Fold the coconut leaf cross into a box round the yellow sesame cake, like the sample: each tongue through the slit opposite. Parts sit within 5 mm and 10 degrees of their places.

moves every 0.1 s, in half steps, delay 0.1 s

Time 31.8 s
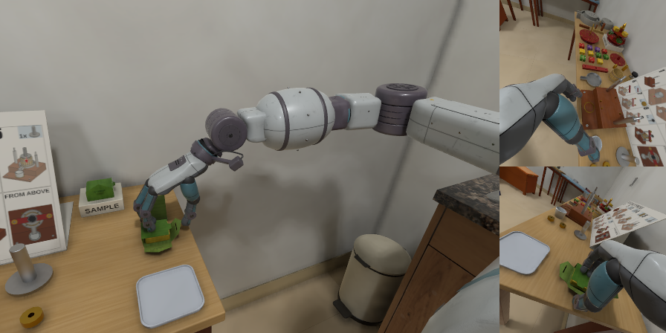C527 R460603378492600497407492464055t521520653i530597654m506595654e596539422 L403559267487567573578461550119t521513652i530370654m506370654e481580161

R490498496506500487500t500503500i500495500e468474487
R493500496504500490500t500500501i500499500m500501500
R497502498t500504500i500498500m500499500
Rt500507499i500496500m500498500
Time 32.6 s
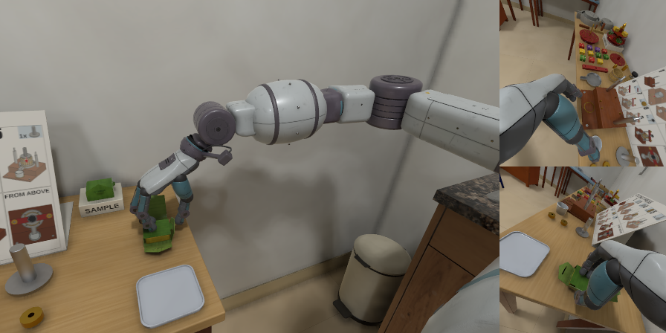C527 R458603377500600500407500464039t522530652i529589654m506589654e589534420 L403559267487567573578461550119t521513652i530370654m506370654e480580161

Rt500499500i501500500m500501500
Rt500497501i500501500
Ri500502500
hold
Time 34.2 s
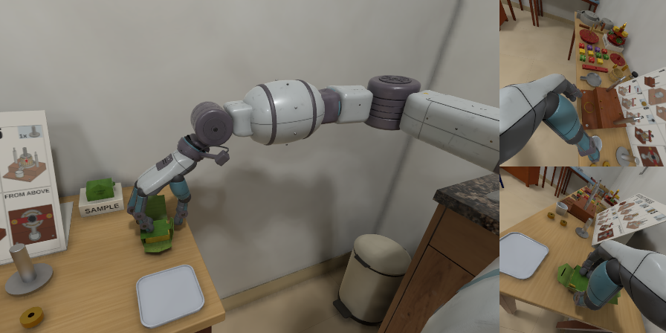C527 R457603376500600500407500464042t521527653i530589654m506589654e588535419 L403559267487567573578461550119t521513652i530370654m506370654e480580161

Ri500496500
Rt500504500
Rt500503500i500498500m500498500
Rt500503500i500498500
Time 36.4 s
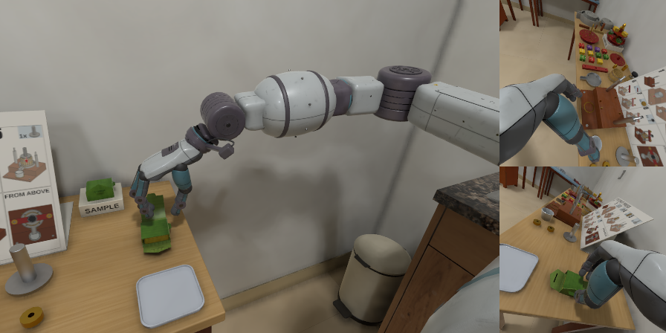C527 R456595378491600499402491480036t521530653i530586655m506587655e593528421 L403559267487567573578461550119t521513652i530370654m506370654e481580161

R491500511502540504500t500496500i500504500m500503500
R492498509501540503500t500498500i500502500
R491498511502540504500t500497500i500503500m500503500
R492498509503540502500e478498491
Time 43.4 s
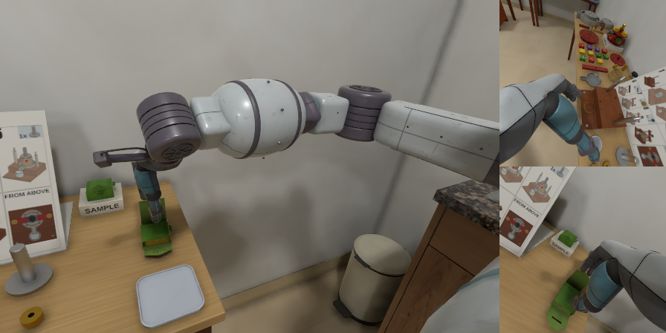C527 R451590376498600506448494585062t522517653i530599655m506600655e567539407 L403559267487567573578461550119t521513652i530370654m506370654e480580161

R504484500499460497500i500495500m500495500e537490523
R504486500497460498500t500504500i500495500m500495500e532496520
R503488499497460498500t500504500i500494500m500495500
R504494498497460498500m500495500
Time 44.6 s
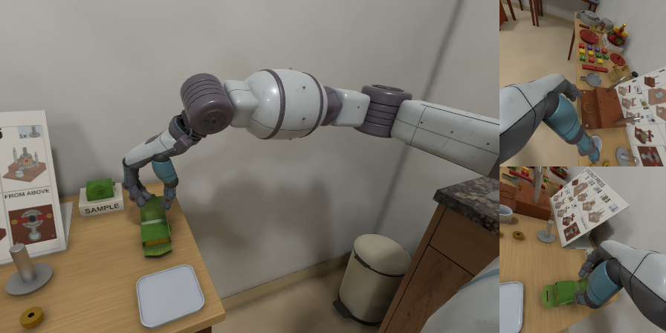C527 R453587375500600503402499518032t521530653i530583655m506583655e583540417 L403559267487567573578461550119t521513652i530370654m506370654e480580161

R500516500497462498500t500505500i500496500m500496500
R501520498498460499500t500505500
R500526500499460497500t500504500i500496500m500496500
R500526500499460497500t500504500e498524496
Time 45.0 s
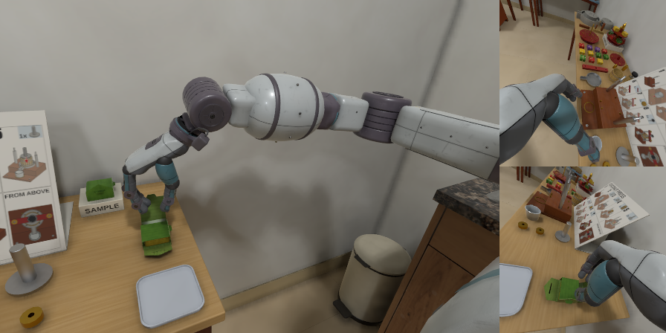C527 R453591374501600501400501491023t522536653i530579655m506579655e585544418 L403559267487567573578461550119t521513652i530370654m506370654e480580161

R499526502498464496500t500503499i500497499e490518494
R500522500497470498500t500501500i500498500m500499500
R498514499498480499500i500499500
Rt500503499i500498499m500499499
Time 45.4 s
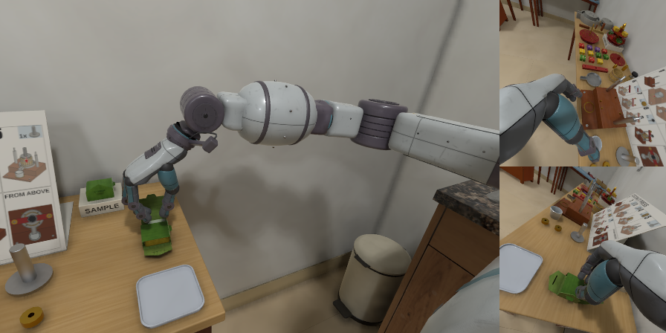C527 R453596374503600501406503466015t522540653i530575654m506576655e583549417 L403559267487567573578461550119t521513652i530370654m506370654e480580161

Rt500501500i500499500m500499500
hold
Rt500503500i500498500m500499500
R500502500t500507498i500495498m500497499
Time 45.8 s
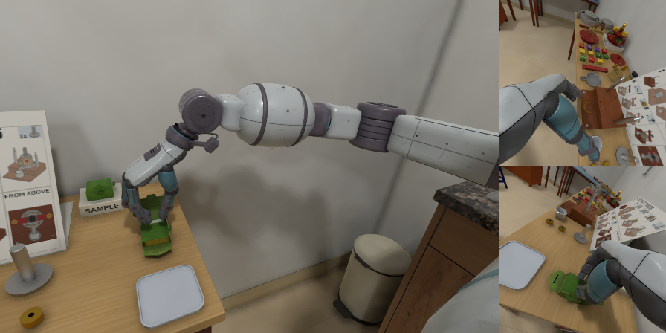C527 R453596374503600501407503462014t522540653i529574655m506575655e583550416 L403559267487567573578461550119t521513652i530370654m506370654e480580161

Rt500501500i500501500m500501500
Rm500501500
hold
R501500498501500498500i500500501m500498501
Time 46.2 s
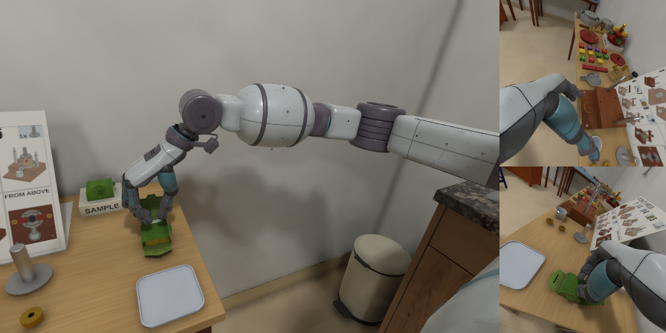C527 R453597374503600501407503462011t522543653i530574654m506575654e583550416 L403559267487567573578461550119t521513652i530370654m506370654e480580161

R501508494503498492500i500499500m500499500
R499516490507496485500t500505499i500496499m500498499
R497524489509498482500t500499501i500499500m500499500
R495524492509500482500t500503499i500497499m500499499
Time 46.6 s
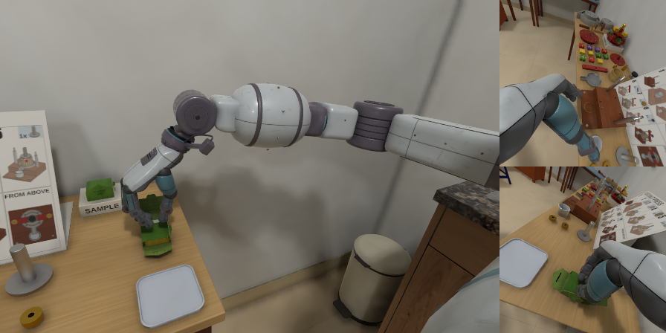C527 R453599373509599504408510461008t522544653i529572654m506573654e580549415 L403559267487567573578461550119t521513652i530370654m506370654e480580161

R498520496506500487500t500498501i500501501m500500501
R500514500t500498500i500503500m500502500
R505508503499500502500t500496501m500503501
R507506504499500506500t500498500m500502500
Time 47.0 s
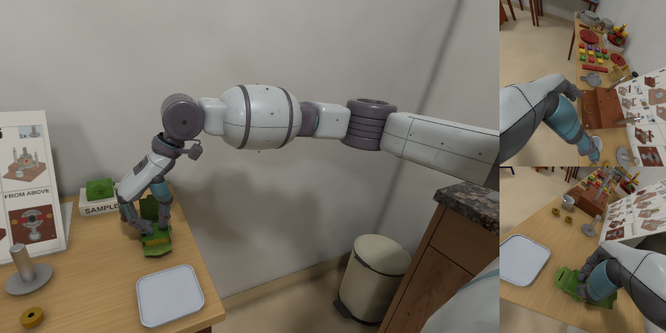C527 R453602372516598507409518461010t522542653i530572654m506574654e575547412 L403559267487567573578461550119t521513652i530370654m506370654e480580161

R508504505497500508500t500496500i500506501m500504500
R508504505496500510500t500498500i501504501m500502500
R510506506496500510500t500495500i501508501m500504500
R510506506495500508500i500508500m500503500
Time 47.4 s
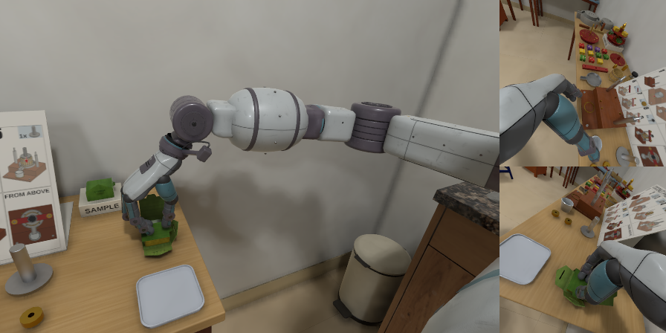C527 R454602373511599505409513461017t521539653i530576654m506577655e579550414 L403559267487567573578461550119t521513652i530370654m506370654e480580161

R508506503497500505500i500507500e516504508
Ri500505500
R500504500i500504501
hold
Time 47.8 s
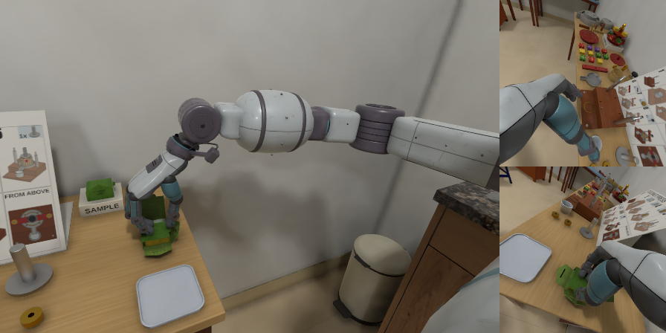C527 R455602373507600503408508461024t521536653i530582654m506580655e583551416 L403559267487567573578461550119t521513652i530370654m506370654e481580161

Ri500502501
R500504500
Ri500501501
Ri500500501
hold
R502504501502500497500t500497500i500503501m500503500
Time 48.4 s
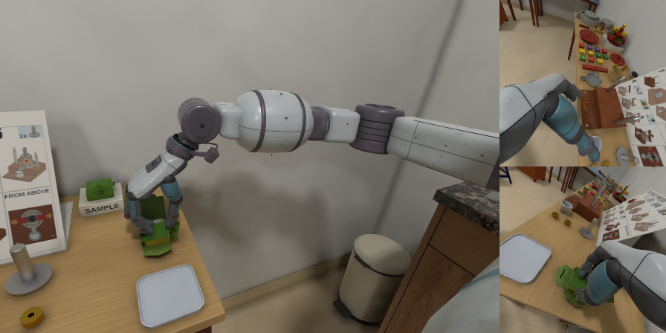C527 R455602373507600503408508461024t521536653i530582655m506580655e582551416 L403559267487567573578461550119t521513652i530370654m506370654e481580161

R502502501504500493500
R502502501505500489500t500497500i500504500m500503500
R502500501506500487500t500497500i500505500m500503500
R504500500506500487500
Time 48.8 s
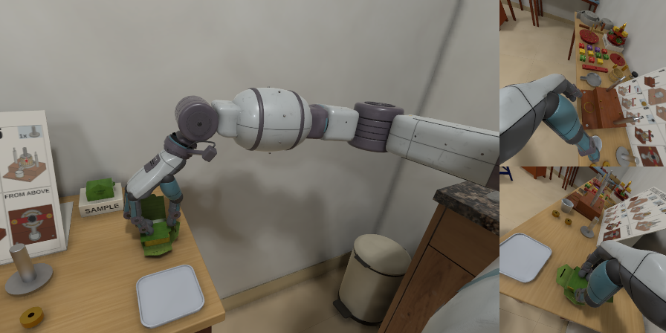C527 R456602374511599505409512461030t521533653i530584655m506583655e581549415 L403559267487567573578461550119t521513652i530370654m506370654e481580161

R504500500504500490500t500496500i499506500m500504500
R505502503501500494500i500504500m500502500
R505502503502500497500t500495500i500506499m500505500
R505502503t500498500i500503499m500502500
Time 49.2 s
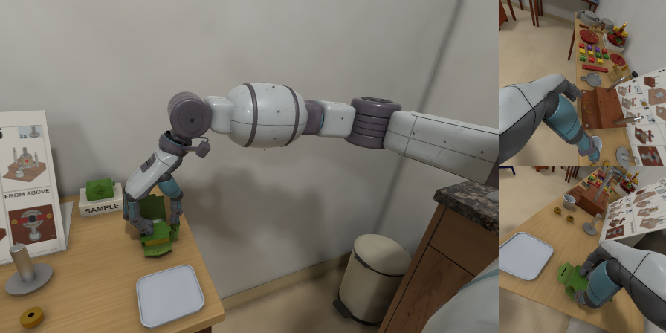C527 R457601374517598507410519462038t521530653i530589655m506587655e578547414 L403559267487567573578461550119t521513652i530370654m506370654e481580161

R506502501t500495500i500506499m500505500
R507502504t500497500i500503500m500503500
R507502504499500502500t500494500i500506500m500505500
R508502505497500505500t500497500i500504501m500503500
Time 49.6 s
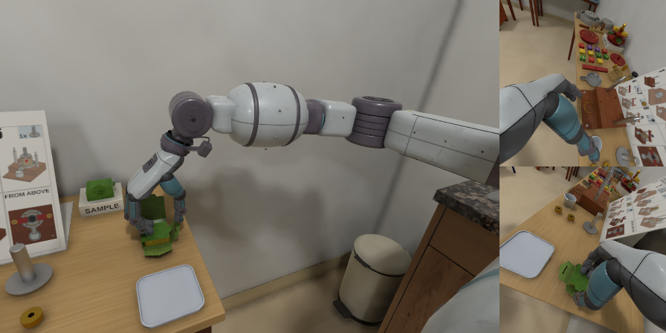C527 R458601374518598508410519462047t521525653i530594654m506591655e579546414 L403559267487567573578461550119t521513652i530370654m506370654e481580161

R511504505496500510500t501495500i500506501m500505500
R513506506493500515500i500504501m500503500
R513510506491500522500t500495500i500506500m500504500
R513512506489500526500t500497500i500503500m500502500e562544522
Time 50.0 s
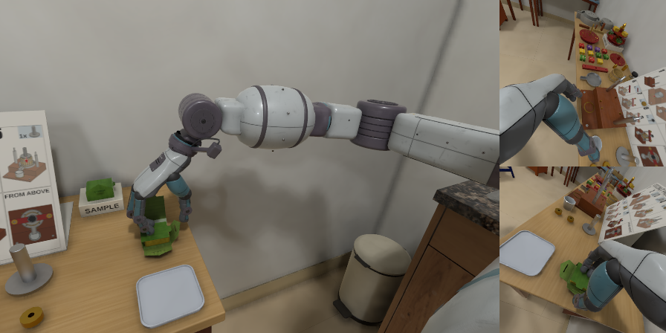C527 R459601375513599506409514461055t521521653i530598655m506596655e584549417 L403559267487567573578461550119t521513652i530370654m506370654e481580161

R511512505488500528500e561546519
R505510503491500522500t500502500i500496500m500498500
R498506499
R493502496500500500500t500504500i500495500m500496500
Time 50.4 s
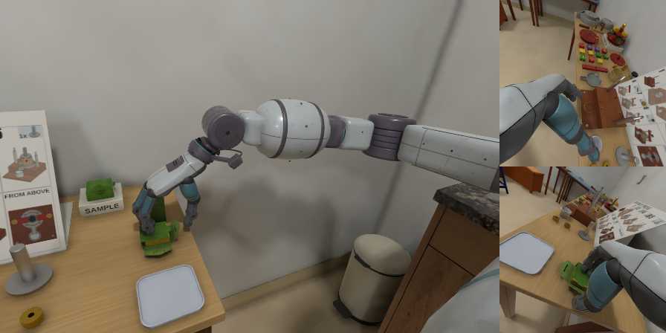C527 R461603376494600498408493461061t521518653i530601655m506598654e595558421 L403559267487567573578461550119t521513652i530370654m506370654e480580161

R489500495503500492500t500503500i500495500
R489498495504500490500t500504500i500495500m500496500
R489498495505500489500t500504500i500495500
R494498499504500490500t500502500i500499500m500499500
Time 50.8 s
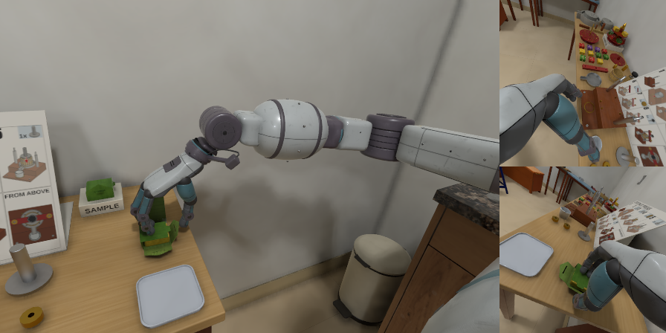C527 R459603375496600498408496461051t522522653i530594655m506593654e593557420 L403559267487567573578461550119t521513652i530370654m506370654e480580161

R497500498t500506500i500496500m500498500
Rt500506499i500496499m500497499
Rt500506499
Ri500497500m500499500
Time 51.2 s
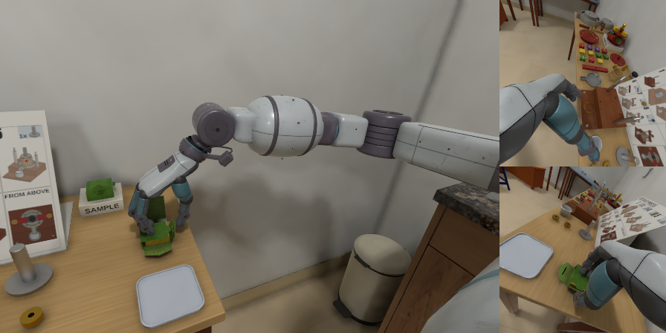C527 R458603374500600500408500461043t522527653i530591654m506590654e590555419 L403559267487567573578461550119t521513652i530370654m506370654e480580161

Rt500501500
Rt500499501i500500501m500501501
Rt500498500i500501500
Rt500498500
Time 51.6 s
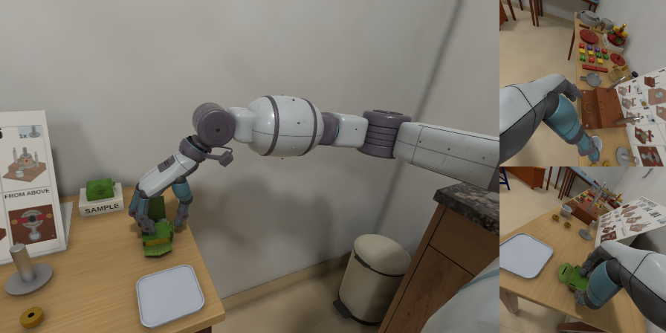C527 R458603374500600500408500461039t522530653i530588654m506590654e590555419 L403559267487567573578461550119t521513652i530370654m506370654e480580161

Rt500498500i500502500
Rm500501500
hold
Rt500499500
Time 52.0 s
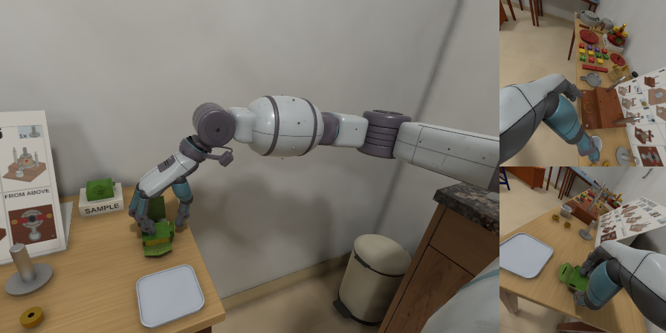C527 R458603374500600500408500461041t522527653i530589654m506590654e590555419 L403559267487567573578461550119t521513652i530370654m506370654e480580161

hold
hold
R498502499501500498500t500499500
R497502498
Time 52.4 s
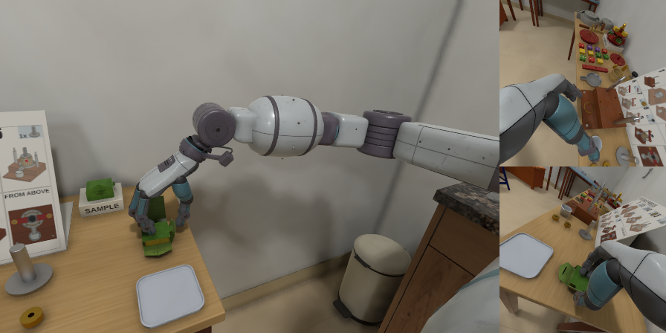C527 R458603375500600500408500461043t521526653i530589654m506591654e590555419 L403559267487567573578461550119t521513652i530370654m506370654e480580161

hold
R496502500
R497502501501500498500t500503500i500499500m500498500
Rt500507500i500496500m500496500
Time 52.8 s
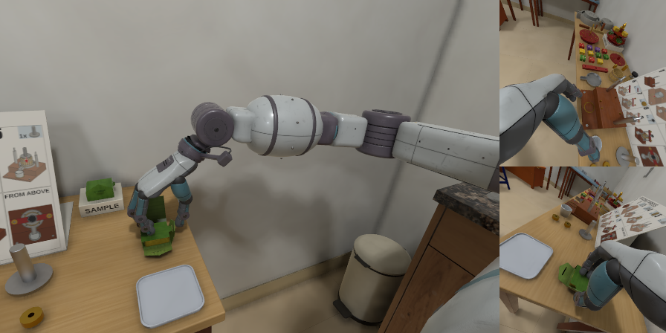C527 R458603374500600500408500461044t521526653i530589654m506591654e589555418 L403559267487567573578461550119t521513652i530370654m506370654e480580161

Rt501508500
Ri500496500
Rt500504499i500497499m500497499
Ri500497500
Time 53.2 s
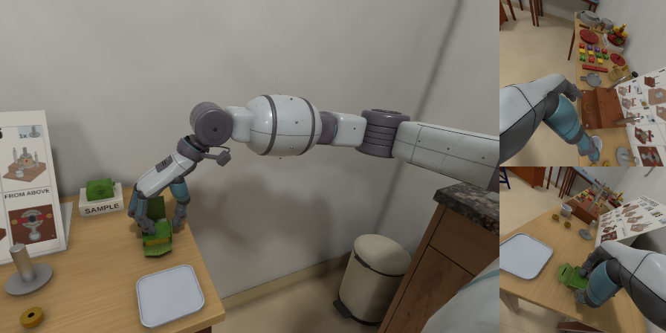C527 R458603374501600500408501461033t522533653i530586654m506587654e588554418 L403559267487567573578461550119t521513652i530370654m506370654e480580161

Rt500503500m500496500
R500502500t500502500
Rt500503499i500497499
Rt500504499i500496499m500497499
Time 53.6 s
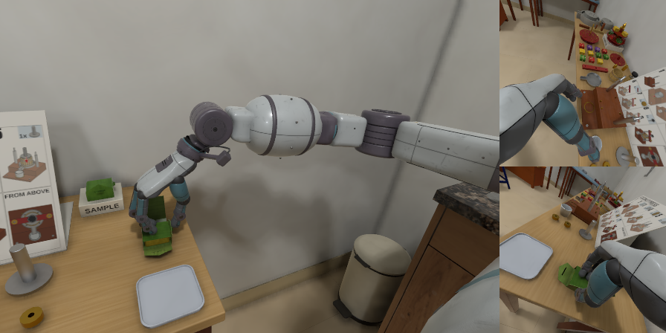C527 R458603374501600500408501461028t522535653i530584654m506583654e588554418 L403559267487567573578461550119t521513652i530370654m506370654e480580161

Rm500498500
Ri500498500
Rm500499500
Rt500502500i500499500
Rt500503500i500498500m500499500
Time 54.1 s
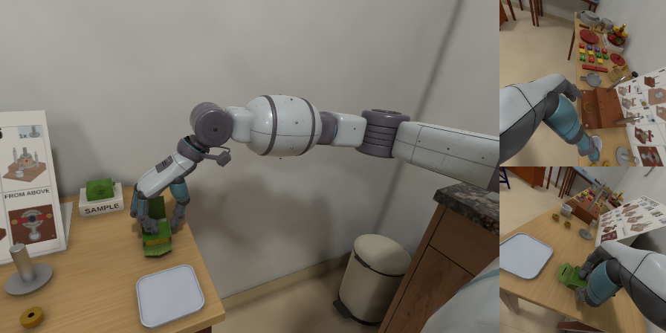C527 R458603374501600500408501461023t522537652i529581653m506580654e588554418 L403559267487567573578461550119t521513652i530370654m506370654e480580161

Rm500499500
Rm500499500
Rt500501500m500499500
Rt500499500
R500500500t500498501i500501501
R502492501500504500500
